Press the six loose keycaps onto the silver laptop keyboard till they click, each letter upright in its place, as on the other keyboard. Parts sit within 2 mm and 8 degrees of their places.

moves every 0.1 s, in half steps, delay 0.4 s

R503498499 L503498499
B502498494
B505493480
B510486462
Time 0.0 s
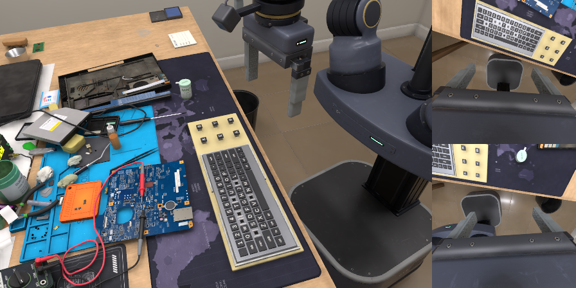C545 R502579454500600500452500588110e571518491 L519584360500600500453500588110e597525359

B513481448
B515479443
B514481447
B511485456
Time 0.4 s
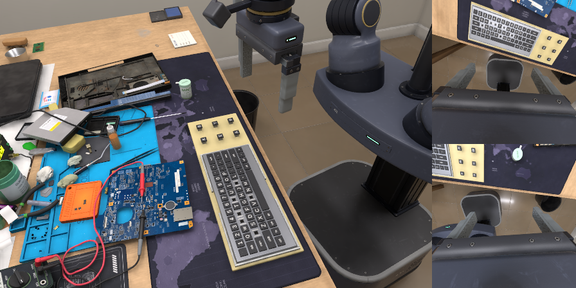C545 R500579462500600500458500591110e571518496 L512583367500600500458500591110e589525363

B506491473
L505498498
hold
hold
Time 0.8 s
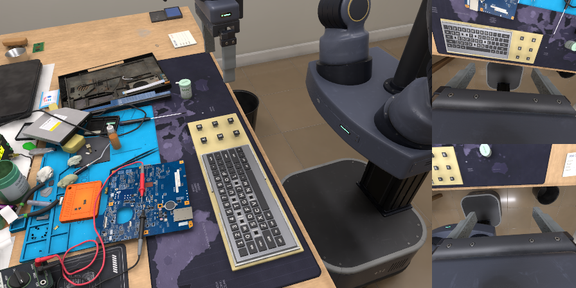C545 R497579487500600500472500596110e573518508 L494584391500600500472500596110e571525374

hold
hold
hold
hold
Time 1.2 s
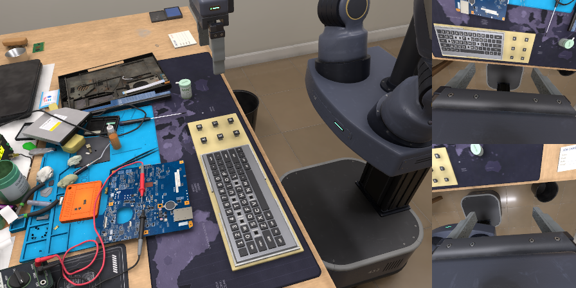C545 R498579489500600500474500597110e574518509 L493583394500600500474500597110e569525375

L497518503500500500460
L492540510500500500460
L485562515500500500460
L482576518
L482586518
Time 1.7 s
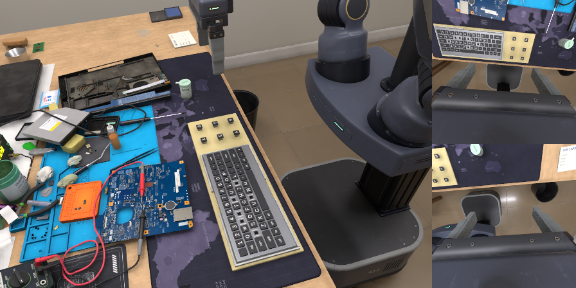C545 R498579489500600500474500597110e573518509 L492584394500600500474500597110e568525375

L484588517500500500460
L486588514499500502460
L486590514501500503460
L488592513
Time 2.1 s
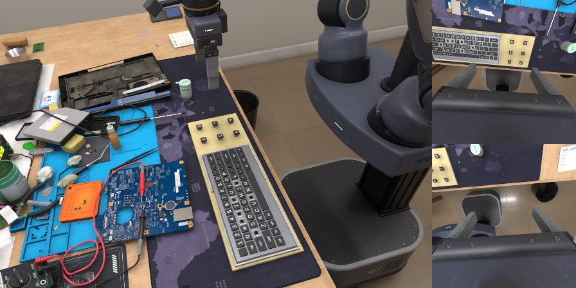C545 R498579489500600500474500597110e573518509 L489599398500600500474500597092e562529377

L492590510
L495582507
L497568503
L499548502
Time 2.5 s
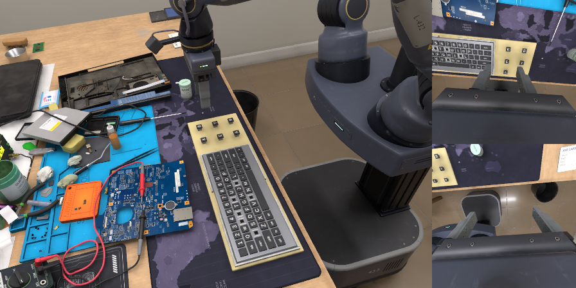C545 R498579489500600500474500597110e574518509 L485619401500600500474500597034e555535380

L502532501
L500516500
L503506499
hold
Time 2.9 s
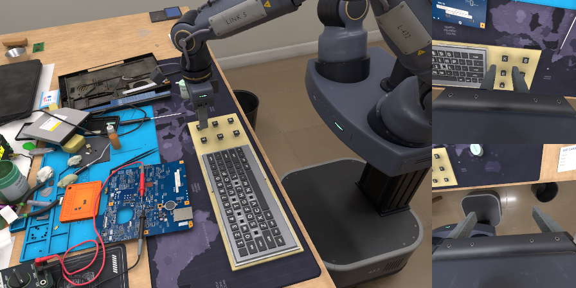C545 R498579489500600500474500597110e574518509 L484635402500600500474500597030e549540381

hold
hold
hold
hold
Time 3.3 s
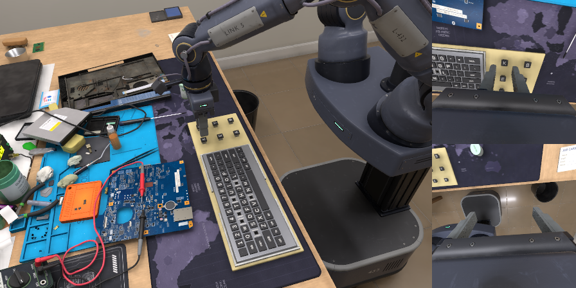C545 R498579489500600500474500597110e574518509 L484639402500600500474500597030e549541381

hold
hold
L503498499
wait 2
L502520501
L502538501
L503540499
L503528499
L503518499
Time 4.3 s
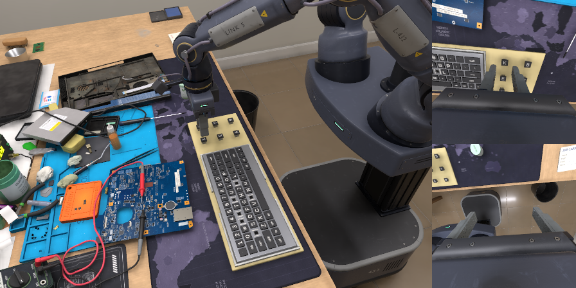C545 R498579489500600500474500597110e574518509 L484640403500600500474500597030e548542381

L500508500
L502502501
L503500499
hold
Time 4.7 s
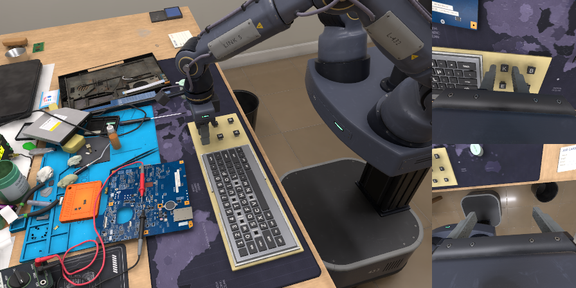C545 R498579489500600500474500597110e574518509 L484647403500600500474500597030e546545382

L501498498500500500470
hold
hold
hold
hold
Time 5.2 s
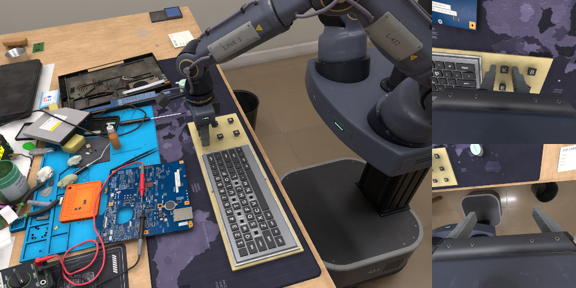C545 R498579489500600500474500597110e574518509 L484648403500600500474500597030e545545382

hold
hold
hold
L503488499
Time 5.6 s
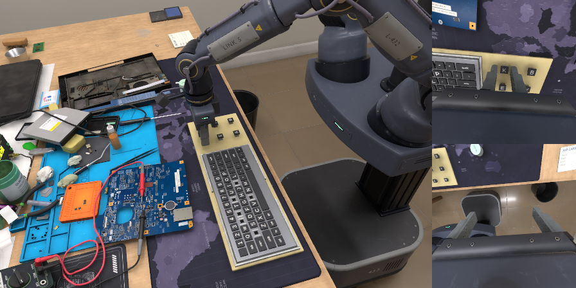C545 R498579489500600500474500597110e574518509 L483648403500600500474500597015e545545382

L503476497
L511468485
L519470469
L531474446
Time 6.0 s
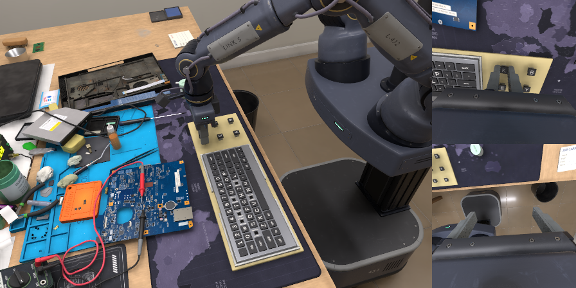C545 R498579489500600500474500597110e574518509 L484647403500600500474500597014e546545382

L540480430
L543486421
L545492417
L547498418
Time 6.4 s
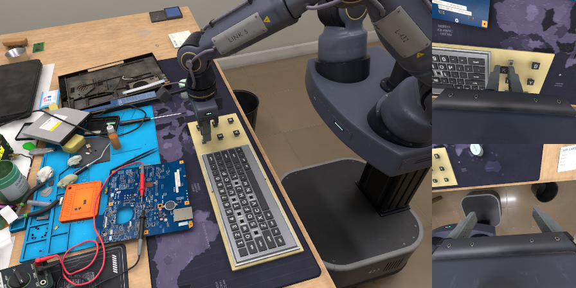C545 R498579489500600500474500597110e574518509 L487641396500600500474500597015e551539377

L546502419
L540506428
L532510444
L521514465
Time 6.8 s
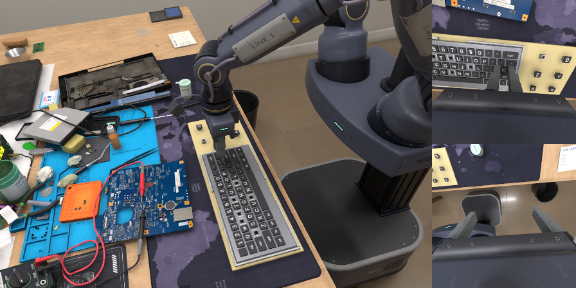C545 R498579489500600500474500597110e574518509 L496639379500600500474500597014e559534367

L512516481
L506514492
L503510497
L502506501
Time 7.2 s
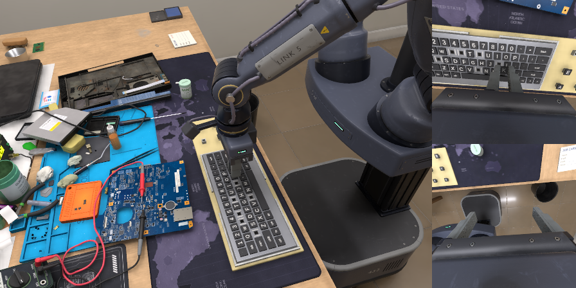C545 R498579489500600500474500597110e574518509 L503642367500600500474500597014e563532361

hold
L500498500
hold
hold
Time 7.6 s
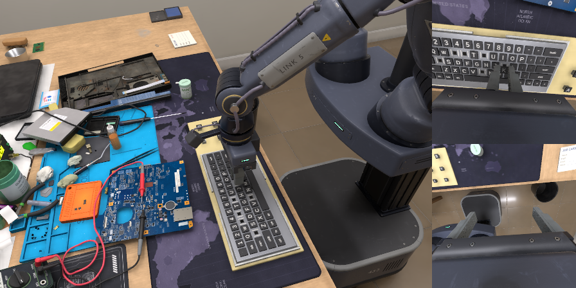C545 R498579489500600500474500597110e574518509 L504644365500600500474500597014e562533361

L502504501
L502510501
L503512499
L501508498
L502506501
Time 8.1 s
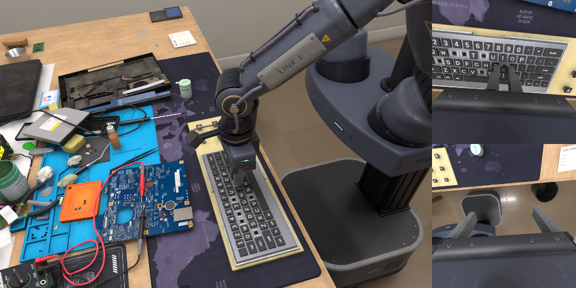C545 R498579489500600500474500597110e574518509 L504644365500600500474500597014e562533361

L502504501
hold
hold
L503500499500500500510
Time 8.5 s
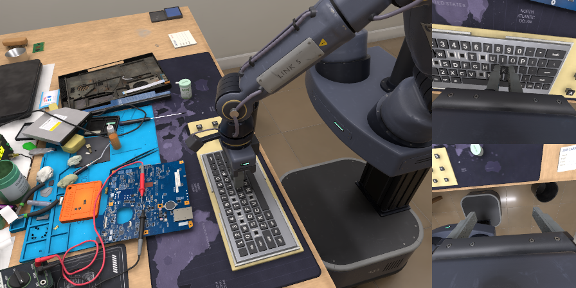C545 R498579489500600500474500597110e574518509 L504647365500600500474500597014e561534361

L503500499500500500507
hold
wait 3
L503498499
L503494499
